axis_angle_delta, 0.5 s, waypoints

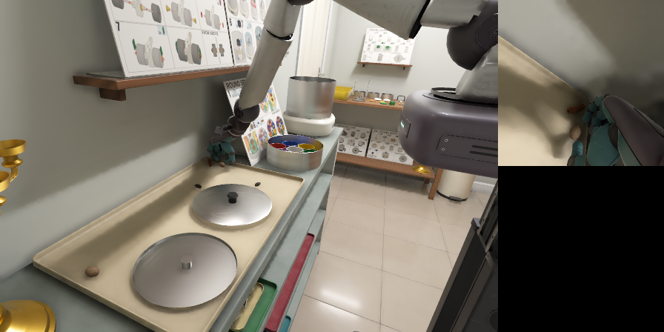R 654 -164 16, -4 -17 -98, 98 -21 -1, 20, tips 17 22 107, 17 72 108, 7 43 74, -10 40 66, -21 39 59. Base. Camera 199 620 400, 38 -84 -40, -90 -43 4

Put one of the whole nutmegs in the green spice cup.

position: -0.1 0.0 -1.7; rotation: -0.13 -0.58 -0.80 0.2; gripper: 2.0; thumb: 0.0 0.0 0.0; index: 0.0 0.0 0.0; middle: 0.0 0.0 0.0; ring: 0.0 0.0 0.0; little: 0.0 0.0 0.0
base: 0.0 0.0 0.0
